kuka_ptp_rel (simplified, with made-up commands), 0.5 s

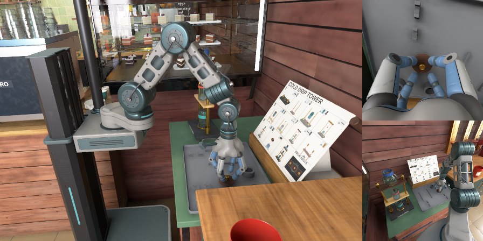R joints 46 -25 33 118 0 29 -73, 494 -243 48, 0 0 -100, 61 79 0, 45, tips 0 -31 158, 32 0 158, 0 32 157, -31 0 158. Torso joints 591. Camera 300 -1021 625, 3 91 -41, 100 -6 -4

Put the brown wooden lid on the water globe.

PTP_REL {A1 -0.10, A2 0.16, A3 2.29, A4 -0.47, A5 0.00, A6 -1.83, A7 -0.06}
GRIP(22.1)
SET_thumb({thumb_x 0.0, thumb_y 7.6, thumb_z -1.9})
SET_index({index_x -10.4, index_y 0.0, index_z -2.2})
SET_middle({middle_x 0.0, middle_y -8.9, middle_z -2.2})
SET_ring({ring_x 11.7, ring_y 0.0, ring_z -2.2})
